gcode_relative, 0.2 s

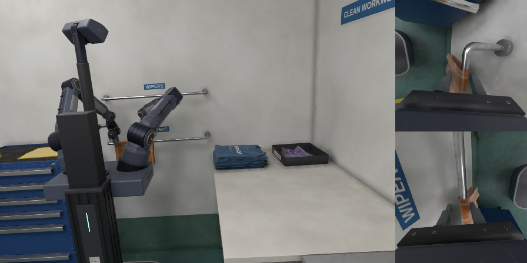R 582 -129 971, 34 0 -94, -94 0 -34, 42. L 568 107 967, 34 0 -94, 94 0 34, 42. Base. Camera -1233 -533 1420, 97 3 -22, 2 -100 -7

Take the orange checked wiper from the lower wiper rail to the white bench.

T1 G91 G1 X0.9 Y-0.2 Z0.2
T2 G91 G1 X-1.0 Y0.3 Z-0.8
